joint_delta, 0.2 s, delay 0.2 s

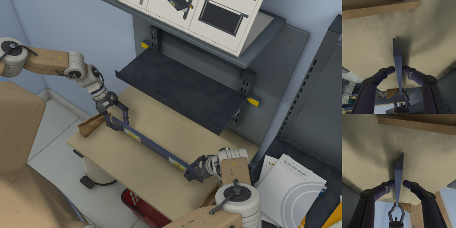R joints 84 27 -118 65 -31 28 -41, 494 -165 809, 6 54 -84, -100 0 -7, 15, tips 0 -16 146, 0 16 147. L joints 84 25 -118 63 -31 28 -41, 496 154 808, 6 -55 -83, 100 -1 7, 15, tips 0 15 146, 0 -16 146. Torso joints 503. Camera 3 -418 1811, 51 36 -78, 59 -80 2

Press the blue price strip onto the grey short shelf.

R496499500497502498499485t500529484i500459475 L497500500498502498498485t500469482i500543472
